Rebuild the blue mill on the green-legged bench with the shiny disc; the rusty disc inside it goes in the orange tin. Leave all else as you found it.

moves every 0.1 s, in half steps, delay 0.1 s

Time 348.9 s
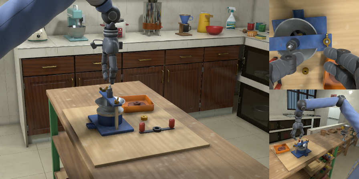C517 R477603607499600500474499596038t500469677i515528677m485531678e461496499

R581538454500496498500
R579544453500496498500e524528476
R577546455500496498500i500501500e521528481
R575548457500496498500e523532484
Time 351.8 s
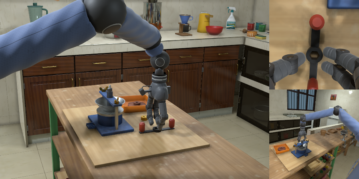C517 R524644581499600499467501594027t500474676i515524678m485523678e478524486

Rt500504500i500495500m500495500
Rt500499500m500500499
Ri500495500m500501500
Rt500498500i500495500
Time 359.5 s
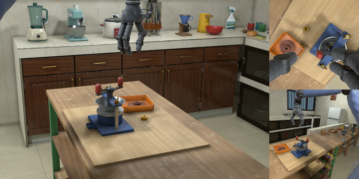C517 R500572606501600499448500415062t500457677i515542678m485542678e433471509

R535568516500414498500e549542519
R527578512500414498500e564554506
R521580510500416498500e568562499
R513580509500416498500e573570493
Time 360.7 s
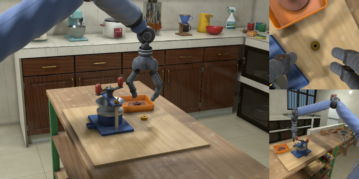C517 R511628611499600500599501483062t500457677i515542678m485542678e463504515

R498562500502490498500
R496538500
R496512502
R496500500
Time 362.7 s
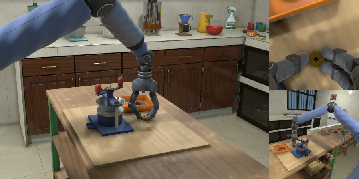C517 R511647611500600500599500487020t500479675i515521677m485522677e469514517

R496450502
R496432500i500492498
R496452500
R498482500
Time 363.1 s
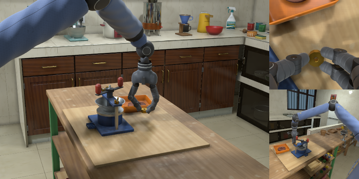C517 R511636611500600500599500487019t500480675i515521678m485522678e466508515

hold
hold
R496490502
R496480502
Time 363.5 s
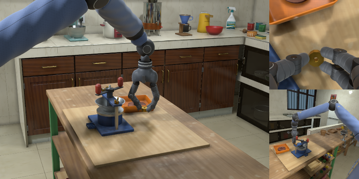C517 R511636611500600500599500487019t500480675i515521678m485522678e466508515

R496474500
R496468500
R496448500
R494426500
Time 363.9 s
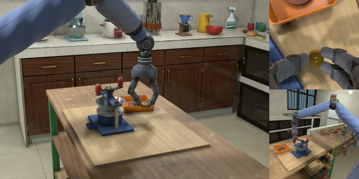C517 R511628611500600500599500487019t500480675i515521678m485522678e463504514

R486410497
R480404495500500498500
R473402490
R463408485
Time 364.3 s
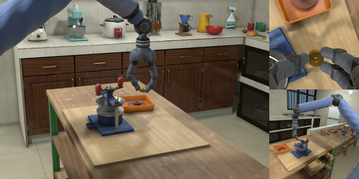C517 R507608609501600501599499487019t500480675i515521678m485522678e456493510

R449418480498500500500
R436432475
R424454471500500498500
R414478466
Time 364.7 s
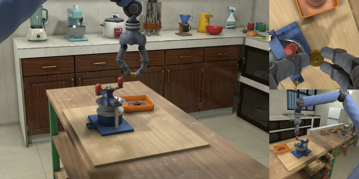C517 R494594603503600501599498487019t500480675i515521678m485522678e448483500

R412502464
R416518468e499494460
R433522477e502500472
R455518485
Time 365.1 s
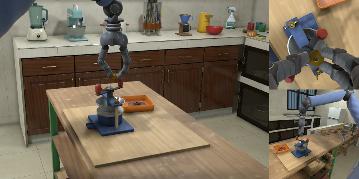C517 R478596596503600501599497487019t500480675i515521678m485522678e447480491

R474512492
R488504497
hold
hold
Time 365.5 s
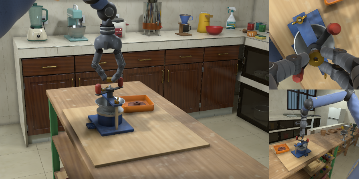C517 R474598594503600501599498487019t500480675i515521678m485522678e448481488

hold
R496504502498500498500
R496510504
R496512504500500498500
R498510502
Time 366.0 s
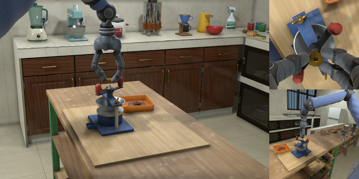C517 R474600595503600500599497487019t500480675i515521678m485522678e448481489

R498508500
R498508500
R496508502
R496506502
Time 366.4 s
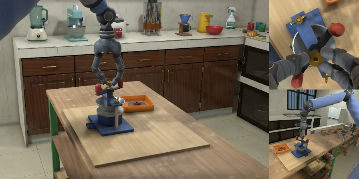C517 R474603595504600500599496487019t500480675i515521678m485522678e450483489

R498504500
R498502500
hold
hold
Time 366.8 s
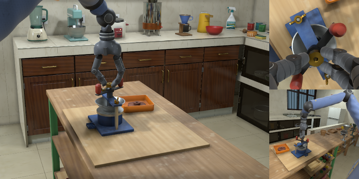C517 R474604595504600500599496487019t500480675i515521678m485522678e450483489

R498498502500544504500t500509497i500490496m500492497
R500498502501590508500t500510497i500489496
R502500502502602506500t500511497m500491497e533536492
R500498502500598504500t500511496
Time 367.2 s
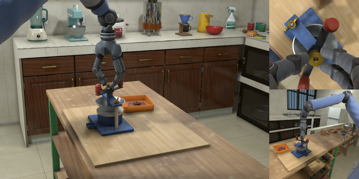C517 R474604595500600500584500446019t500479676i515520677m485521677e455488488

R498496502500598502500t500512496i500491497m500493498
R498498502500594500500e522526496
R498498502500592500500
R498498502500594500500
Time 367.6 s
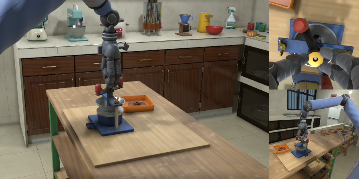C517 R475604595500600500526500403019t500479676i515519677m485521677e460494487

R498498502500594500500e518524499
R498498500500594500500
R498498500500594502500
R498498500500594502500e518524499
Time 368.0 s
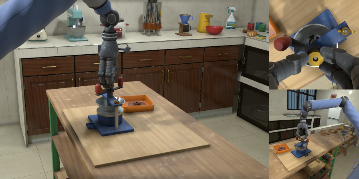C517 R475604595500600501455501411019t500479676i515520677m485521677e464499486

R498498500500592500500
R496498500500592500500
R498498500500594502500e514522501
R498498500500594502500
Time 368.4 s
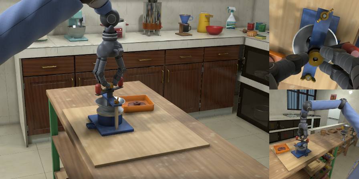C517 R475604595500600501407501462019t500479676i515520677m485521678e467503485

R496498500498594500500e514520501
R496498500500592500500e496494502
R496498500500590500500e492488499
R496498500500588502500
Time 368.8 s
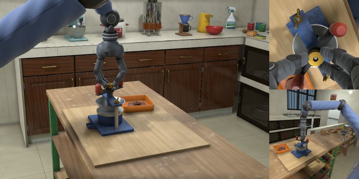C517 R475604594501600500405500532019t500479676i515520677m485521678e466503485

R496498500500586502500e512518499
R496498500500584500500e500500500
R496498502500586500500e492488501
R494498502500586500500
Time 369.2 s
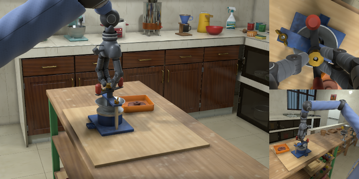C517 R475604594500600500439500579019t500479676i515520677m485521678e467504485

R496498502500586500500e510514499
R496498502500586502500e508512499
R496498502500586500500e496492500
R496498502500590500500e496494500
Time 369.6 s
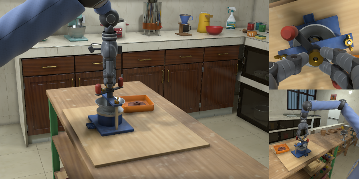C517 R475604594500600499509501600019t500479676i515520677m485521678e467503486

R496498502500592500500
R496498502502594500500e514522497
R496498504502594500500
R496498502500564500500
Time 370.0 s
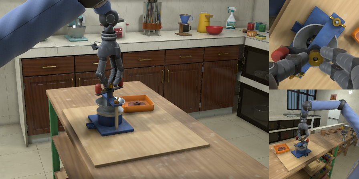C517 R474604594500600500566500575019t500479676i515520677m485521678e468505485

R498498502500526500500
Re500500500
hold
hold
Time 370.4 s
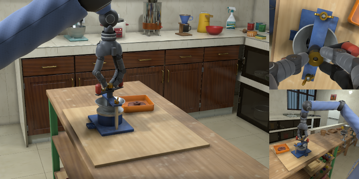C517 R474604594500600500585500553019t500479676i515520677m485521678e469506486

Ri500491497m500494498e496496500
R498496502500492500500t500505498i500496499m500497499e486480501
R498492502500460500500t500499500i500501500m500501500e478466502
R498490500500428500500t500498500i500502500m500502500e478468500
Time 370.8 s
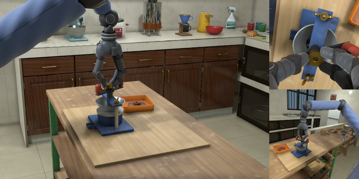C517 R474604594500600500581500558020t500478676i515520678m485521678e465502486

R498492500500414498500t500498500i500503500m500503500e484478499
R500494500500408498500t500498500m500503500e486482501
R500496500500406500500
R498496502500406500500t500498500i500501500m500501500e488482501
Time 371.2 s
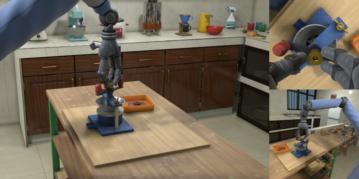C517 R475603594500600500528500596025t500476677i515523678m485524678e462497486

R498498502500406498500i500501500
R498498502500408498500i500501500e486482503
R500496502500408498500i500501500
R500496502500410498500
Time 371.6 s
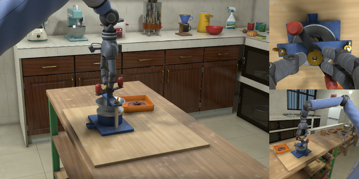C517 R475604594500600500465500594028t500474677i515524678m485525678e459493486

R498498502500412500500i500501500
R498498502500412500500
R498498504500408498500
R498498502500404498500
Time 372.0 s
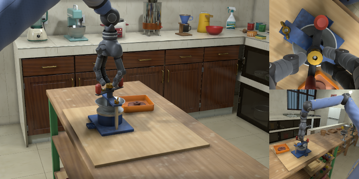C517 R475603594500600500413500550028t500474677i515525678m485525678e456490487

R498496502500404498500e481480509
R498496504500404498500
R496498504500404498500e479478513
R496498502500404498500
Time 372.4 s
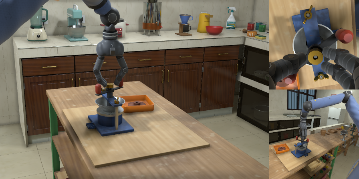C517 R475604595500600500405500469028t500474677i515525678m485525678e450483490

R496496502500404500500
R496498504500402500500e475478514
R496498504500402498500
R494496502500402498500
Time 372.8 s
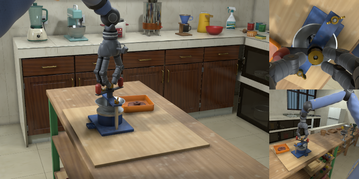C517 R475604595499600500452500412028t500474677i515525678m485525678e444478493

R494496502500404498500e473476514
R496498500500404498500
R496496500500404498500
R496498502500400500500e471478518
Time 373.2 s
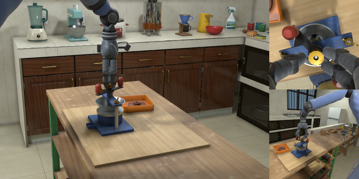C517 R475604595500600500515500401028t500474677i515525678m485525678e439473495

R496496502500400500500
R494496500500398498500
R496498498500396498500e467478520
R496502498500398500500
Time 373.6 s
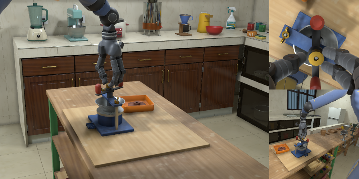C517 R474604595500600500580500440028t500474677i515525678m485525678e431468499

R496504500500400500500
R496504500500430498500
R496502500500472498500
R498498500500494500500
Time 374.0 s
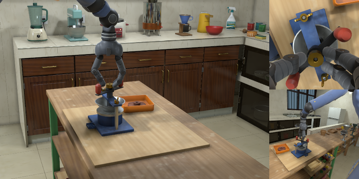C517 R474605595500600499600500507028t500474677i515525678m485525678e424464504

hold
Rt500502500i500499500m500499500
R498498502500502500500t500505500i500491500m500491500
R498500500500506500500t500505500i500490500m500490500e517510493
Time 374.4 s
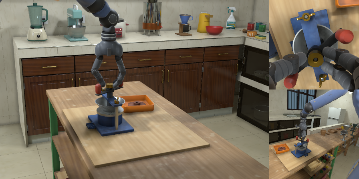C517 R474605595500600499600500508028t500474677i515525678m485525678e424464504

R498500500500534500500t500505500i500496500m500501500e556534468
R498500500500570500500t500502499m500498499e592560450
R498502500500592502500t500507497i500496498m500493497
R498500502500598502500t500513495i500491497m500487496
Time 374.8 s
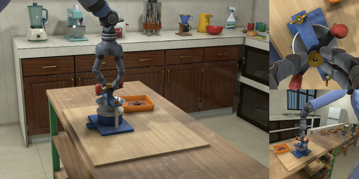C517 R474605594500600500596500472021t500477677i515520678m485522678e438473495

R498498504500600500500t500517494i500489496m500488496
R498498504498598500500t500516494i500489496
R498498502500596502500e533528492
R500498502500598502500
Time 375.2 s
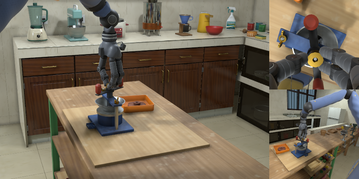C517 R475605595500600500558500419018t500479676i515519678m485520678e444478493

R498498500500596500500i500489496
R498498500500596500500
R500498500500596502500e526528494
R498498500500598502500
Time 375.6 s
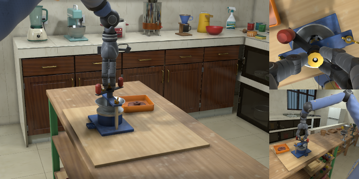C517 R475605595500600501478501402018t500479676i515519678m485520678e452485489

R498498500500596500500
R498498500500598500500e524528496
R498498500500598502500
R498498500500598502500
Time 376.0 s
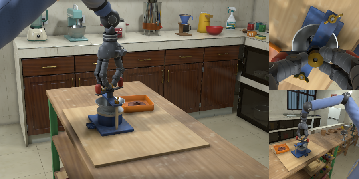C517 R475605595500600501417501444018t500479676i515519677m485520678e457491487

R498498500500596500500e520524497
R498500500498596500500
R498498500500596502500e520526499
R498498500500594502500
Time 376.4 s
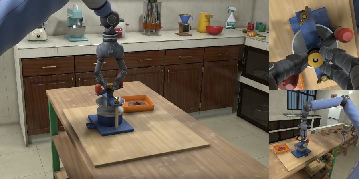C517 R475605594500600500400500506018t500479676i515519677m485520678e460495486

R496500500500592500500e518524497
R496500500500592500500
R496498500500594500500e516522499
R496500500500594500500
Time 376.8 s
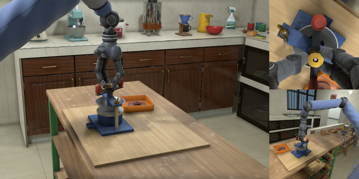C517 R475605594500600500429500570018t500479676i515519678m485520678e464500485

R496500500500594500500e514522501
R498498500500592502500
R496498502500592502500e514522503
R498500502500590500500
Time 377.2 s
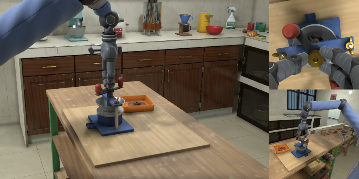C517 R475605594500600500502500600018t500479676i515519678m485520678e467505485

R498498502500586500500e498494504
R498498502500586500500e492486503
R498500502500590500500e502504502
R498498500500584502500
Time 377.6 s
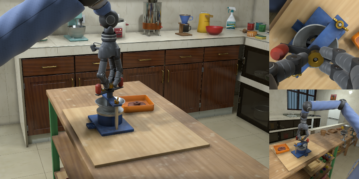C517 R474605594500600500557500582018t500479676i515519678m485520678e467504486

R498498500500550500500
hold
hold
Rt500514495
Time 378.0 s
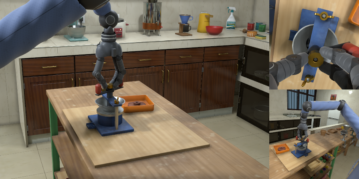C517 R474605594500600500585500553018t500479676i515519678m485520678e468506485

Rt500507498i500495499m500495499e496492502
R498496500500494500500t500499500i500501500m500501500e484476503
R498492500500462500500t500498500i500502500m500502500e476464504
R498492500500426500500t500497500i500503500m500503500e478468504
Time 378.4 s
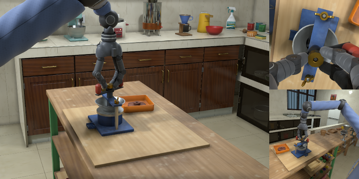C517 R474605594500600500584500554019t500478677i515520678m485520678e466503486

R498490502500410498500i500502500m500503500e482474503
R498494502500408498500e486480503
R500496500500408500500t500499500i500502500
R500498500500406500500e486482503
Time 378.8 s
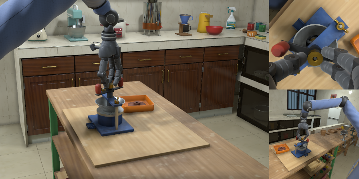C517 R474604594500600500536500593025t500475677i515523678m485524678e462496486

R500498500500408498500
R498496502500410498500t500499500i500501500m500501500
R498496502500412498500
R500496502500412498500
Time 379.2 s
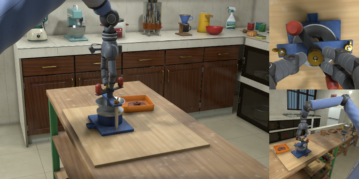C517 R475604594500600500466500594027t500475677i515524678m485524678e458492487

R498496502500408498500
R498498504500404500500
R498498502500402500500e483482509
R498496504500404498500
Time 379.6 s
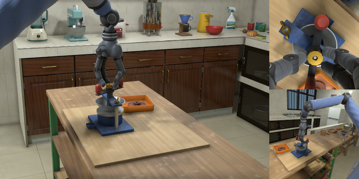C517 R475604594500600500408499540028t500474677i515525678m485525678e454487488

R496496504500404498500
R496498504500404498500e479478511
R498496502500404498500
R496496502500402498500
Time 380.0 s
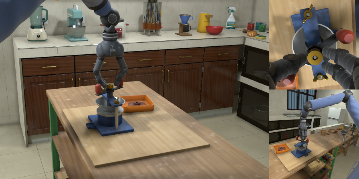C517 R475604595500600500405500468028t500474677i515525678m485525678e449482490

R496496504500402498500e475478514
R496496504500402498500
R496496502500404498500e473478514
R496498502500404500500
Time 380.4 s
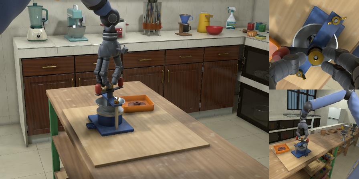C517 R475604595500600500453500412028t500474677i515525678m485525678e442476493

R494498502500402500500e471478518
R496496502500402498500
R496496502500402498500
R496496500500402500500e471478518
